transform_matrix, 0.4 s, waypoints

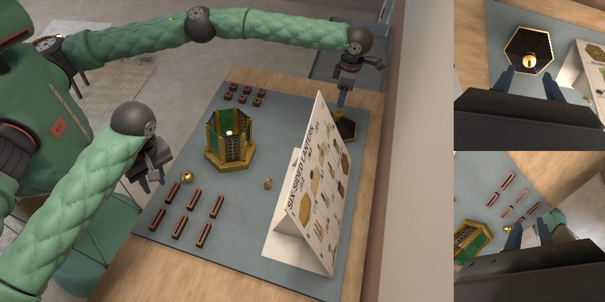R 526 -324 234, 0 0 -100, -76 -65 0, 31. L 1077 79 162, 0 0 -100, -34 -94 0, 58. Base. Camera 740 -818 918, -4 66 -75, 100 2 -3
right matrix: 0.647 -0.763 -0.003 0.526 -0.763 -0.647 0.000 -0.324 -0.002 0.002 -1.000 0.234; gripper: 0.031
left matrix: 0.941 -0.338 0.000 1.077 -0.338 -0.941 0.001 0.079 -0.001 -0.001 -1.000 0.162; gripper: 0.058
base: 0.000 0.000 0.000

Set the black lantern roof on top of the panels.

left matrix: 0.941 -0.338 -0.001 1.079 -0.338 -0.941 0.000 0.078 -0.001 0.000 -1.000 0.086
